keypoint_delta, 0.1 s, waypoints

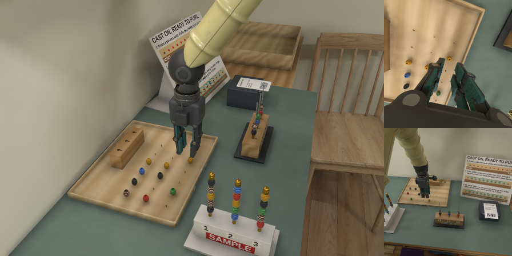R -13 562 730, 1 100 0, 94 -1 -33, 26. Base. Camera 1443, 0 57 82, 100 0 0

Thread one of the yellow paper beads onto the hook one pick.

R502502500498499500498500500 B500500501
